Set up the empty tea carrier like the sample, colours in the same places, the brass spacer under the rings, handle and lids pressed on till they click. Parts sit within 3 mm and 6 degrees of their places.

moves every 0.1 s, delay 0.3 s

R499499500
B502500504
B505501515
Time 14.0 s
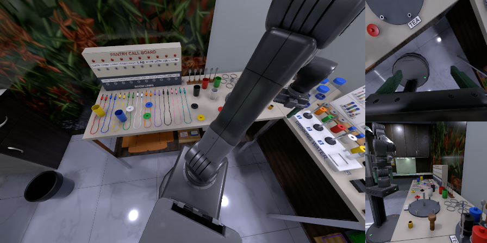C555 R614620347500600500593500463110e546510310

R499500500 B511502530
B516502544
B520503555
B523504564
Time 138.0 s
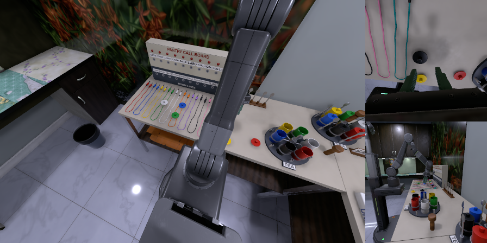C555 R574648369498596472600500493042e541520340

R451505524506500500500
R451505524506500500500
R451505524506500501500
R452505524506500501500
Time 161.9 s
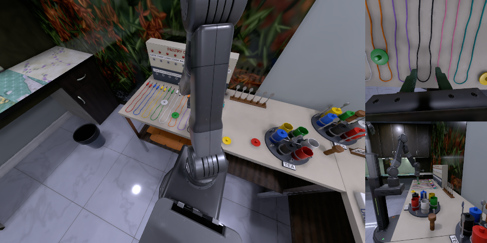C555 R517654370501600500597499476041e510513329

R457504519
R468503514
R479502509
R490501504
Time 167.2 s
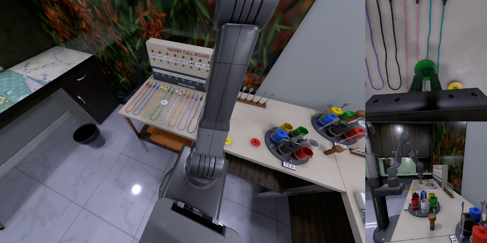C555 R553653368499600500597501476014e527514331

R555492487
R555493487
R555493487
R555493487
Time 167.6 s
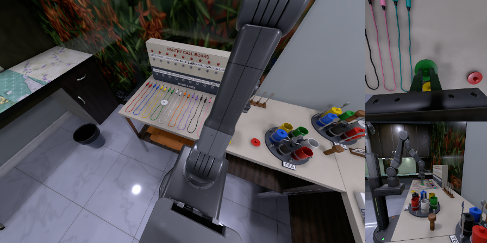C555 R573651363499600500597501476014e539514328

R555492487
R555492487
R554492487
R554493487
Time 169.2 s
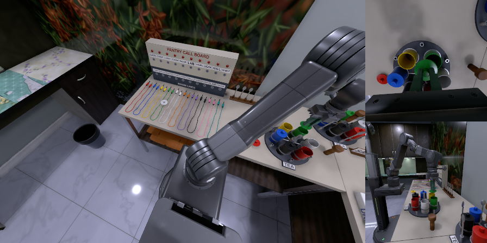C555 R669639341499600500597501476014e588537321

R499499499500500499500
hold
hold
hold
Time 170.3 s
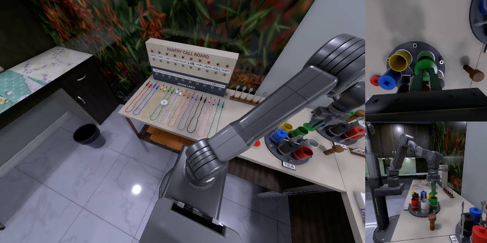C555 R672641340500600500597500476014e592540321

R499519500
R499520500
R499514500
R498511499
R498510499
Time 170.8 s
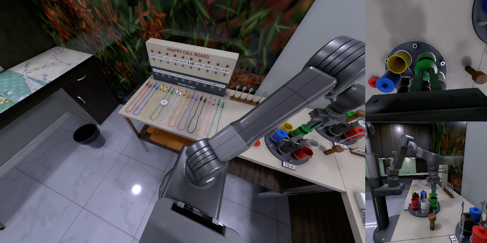C555 R672646340500600500597500476014e593542322

R498511499
R498514499
R498514499
hold
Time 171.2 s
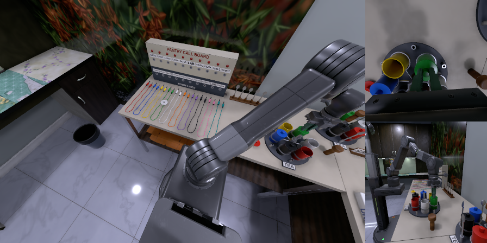C555 R672650341500600500597500476014e595544322

hold
R498506499
R498500499499500501517
R499499499
R498499499500500500500
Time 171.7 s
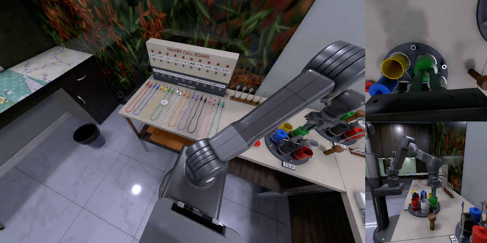C555 R673651341501600501597500476014e596544323

hold
hold
hold
hold
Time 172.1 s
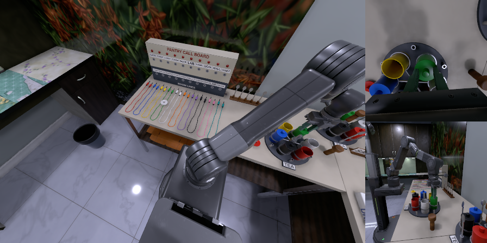C555 R672651341500600500597500476031e595544322

R499489500
R498479500
R493472499500502500500
R485473497500504500511
R471480495500505500500
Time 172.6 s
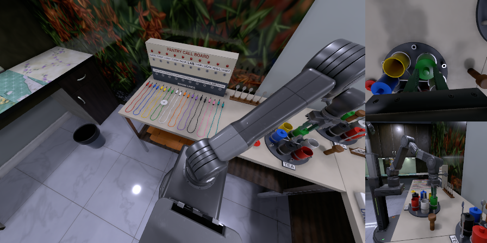C555 R672648341500600500597500476031e594543322

R459490493500506500500
R451499492500506500500
R448504492500507500500
R447506492500507500500
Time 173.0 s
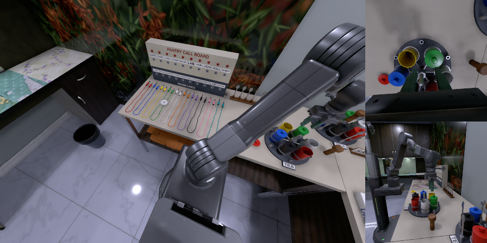C555 R663639339500600500596500471042e587535320

R447507491500507500500
R447507491500507501500
R447507492500507501500
R450510492500507500500
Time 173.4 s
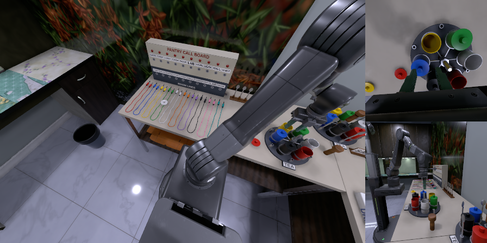C555 R641641336500600500592500461042e574524317

R455515493500507500500
R465522495500506501500
R475527496500505501500
R486526498500504500500
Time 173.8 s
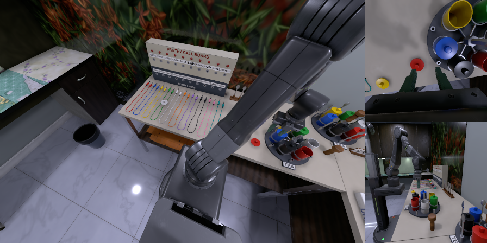C555 R619645332501600500587500451042e562517314

R493520499500503500500
R497510499
hold
hold
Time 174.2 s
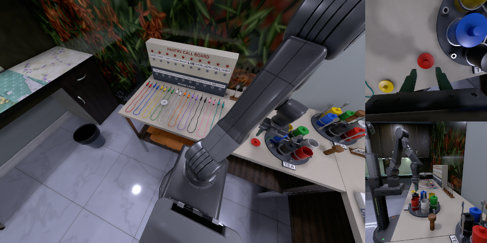C555 R610656331500600500583500445042e563518318

R500507500
R500516501
R500524501
R499526500
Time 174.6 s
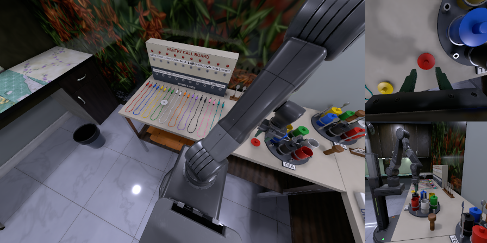C555 R610658331500600500583500444042e564519319

R499522499
R499515499
R499507500
hold
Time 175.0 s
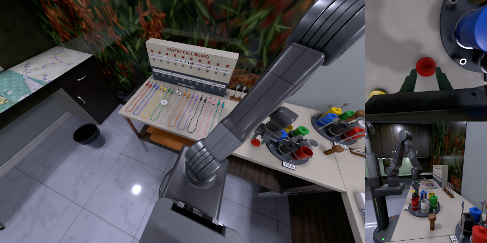C555 R610668331500600500583500444042e571525324

hold
R499499499500500500466
hold
hold
R499499500
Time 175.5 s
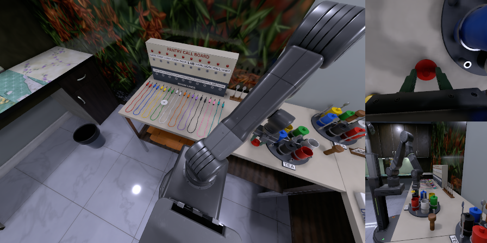C555 R610671331500600500583500444042e574527326

hold
hold
hold
hold
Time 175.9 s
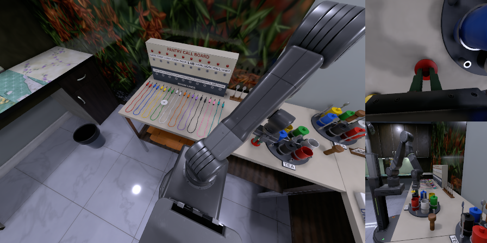C555 R610671331500600500583500444014e574527326

R499490500
R499480499
R501469498
R504462497
R510459495
R515462492
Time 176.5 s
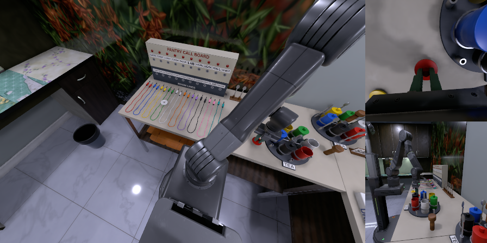C555 R610665331500600500583500444014e571525324

R522466489
R529471487
R536477484
R540482482
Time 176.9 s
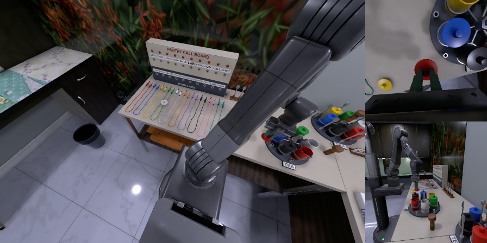C555 R616649329500600500583501444014e562517315

R542486480
R544489479
R545491479
R544493480
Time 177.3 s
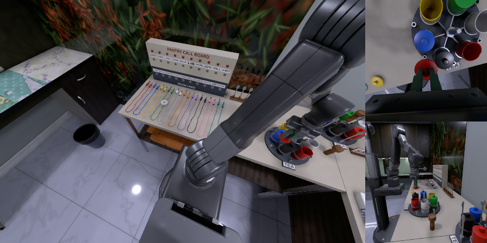C555 R630640323499600500583501444014e565517309

R539499482
R533506484
R521511490
R509513495
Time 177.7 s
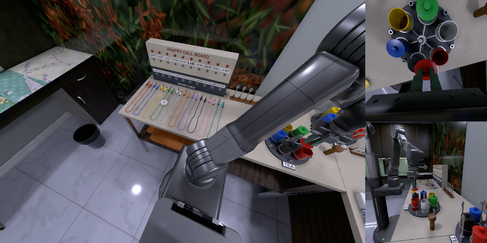C555 R652636313499600500583501444014e576522306

R502508499
hold
hold
R498510500
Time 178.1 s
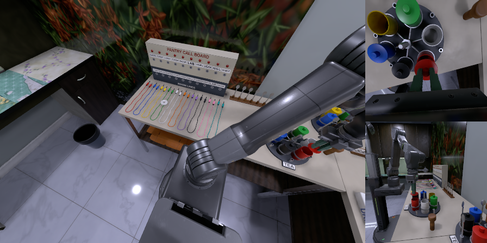C555 R660641309499600500583501444014e584528305

R498520500
R498520500
R498514500
R498511500
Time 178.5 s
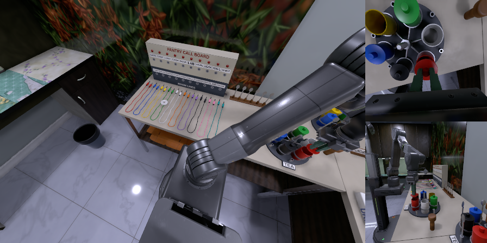C555 R660644309499600500583501444014e585529305

R499510500
R499510500
R498514500
R498513499
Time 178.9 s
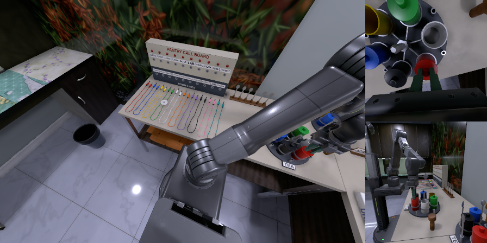C555 R659650309500600500583500444014e588532306

hold
hold
R498506499
R498500499500500501517
R498499499
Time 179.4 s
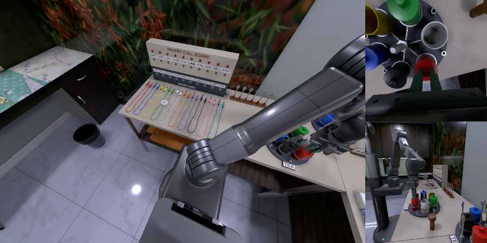C555 R660651309500600500583500444014e590532307

hold
hold
R499499500
hold
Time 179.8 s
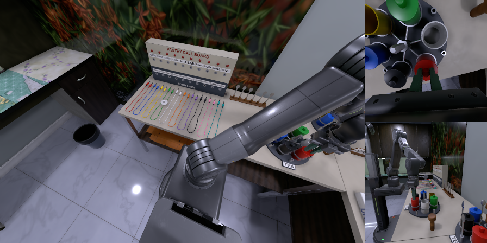C555 R659651309499600500583501444027e589532306

hold
R499489500
R497479500
R492476503
R484481508500500500510
R471489516
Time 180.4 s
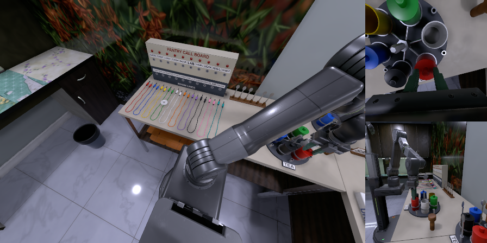C555 R659649309499600500583501444031e588531306

R459496522
R452500525
R451503526
R451504526500500500500
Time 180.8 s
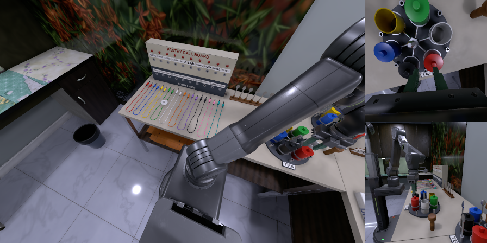C555 R652641313499600500583501444039e580525307

R450504526
R450503526
R451503526
R451504526
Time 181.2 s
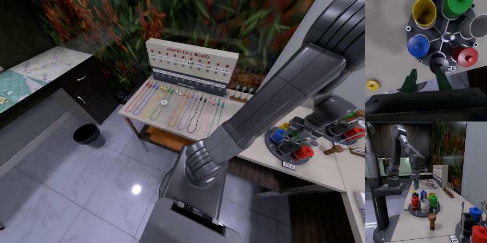C555 R632643324500600500583500444041e568519311

R450504526
R450504526
R451504526
R451504526
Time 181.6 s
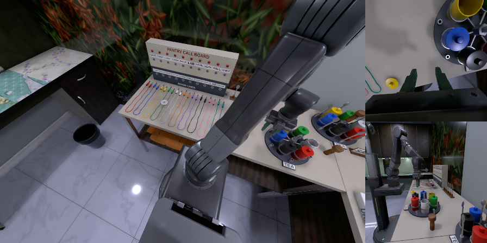C555 R611644336500600500583500444041e556514315

R451504526
R451503526
R451503526
R451504526
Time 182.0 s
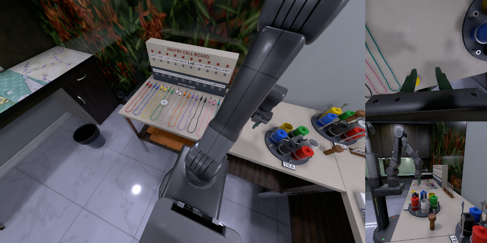C555 R590646347500600499583500444041e545512318

R451504527
R451504527
R451504527
R451504526
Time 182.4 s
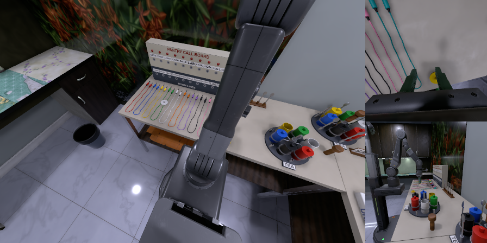C555 R569648358500600500583500444041e535511322

R451504526
R451504527
R451504527
R451504527
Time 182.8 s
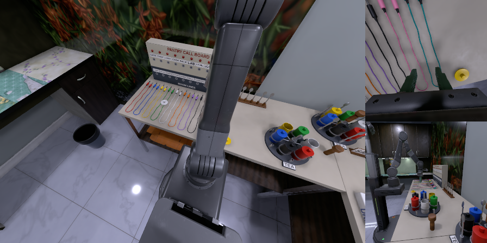C555 R547650369500600500583500444041e525512327

R452504527
R452504527
R451504527
R451504527
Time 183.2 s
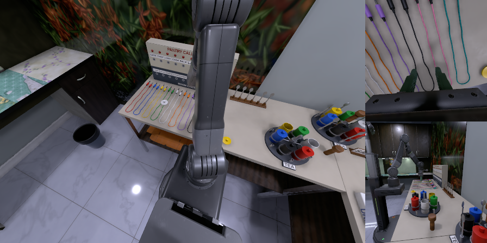C555 R529652379500600500583499444041e515515333

R452504527
R452504526
R452504526
R452504526
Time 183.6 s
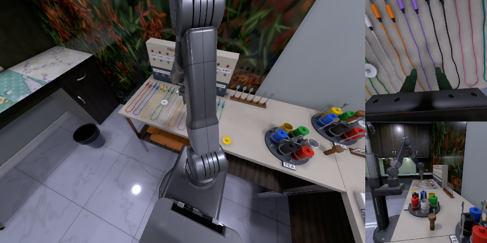C555 R505654392500600500583500444041e504519340

R452504525
R454503524
R459503522
R469502516
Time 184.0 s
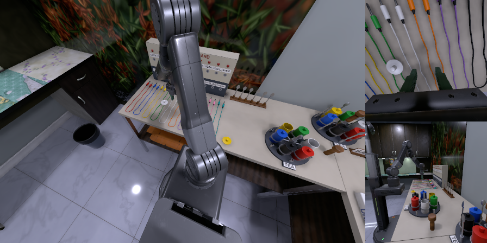C555 R484656404500600500583500444041e493526346

R479501510
R491500504
R498499501
hold
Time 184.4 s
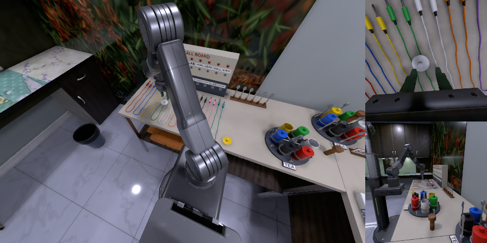C555 R466657414500600500583500444041e483533351

hold
hold
hold
R501499498
